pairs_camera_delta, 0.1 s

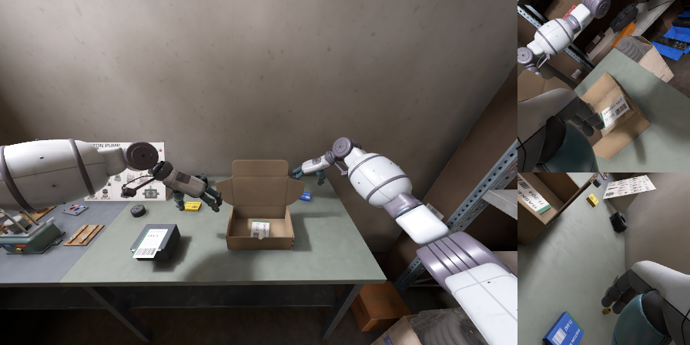R 252 45 882, 8 61 79, -97 -12 19, 88, tips 21 3 153, 30 112 155, 6 112 154. L -219 125 640, 2 70 71, -100 1 2, 110, tips 22 7 153, 29 -123 155, 6 -123 155. Base. Head 0 33. Camera 622, 0 -84 -54

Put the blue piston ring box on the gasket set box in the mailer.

R: position x=+0 y=-1 z=+0 thumb thumb_x=+0 thumb_y=+0 thumb_z=+0 index index_x=+0 index_y=+0 index_z=+0 middle middle_x=+0 middle_y=+0 middle_z=+0 | L: position x=-56 y=-5 z=+11 rotation rx=+1.0 ry=+0.0 rz=+0.0 grip=+1 thumb thumb_x=+0 thumb_y=+1 thumb_z=-1 index index_x=+0 index_y=+0 index_z=+0 middle middle_x=+0 middle_y=+0 middle_z=+0 | base forward=+0 left=+0 turn_left=+0.0
